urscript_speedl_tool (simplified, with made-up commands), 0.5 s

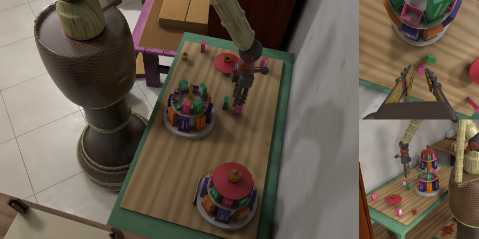R 242 1086 812, -2 100 0, -15 0 99, 34. Base. Camera 1986, 0 84 54, 100 0 0

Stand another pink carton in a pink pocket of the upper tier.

speedl(in_tool([-0.029, 0.008, 0.043, 0.00, 0.00, 0.05]), a=5)
rq_move(188)
set_base([0.000, 0.000, 0.000])
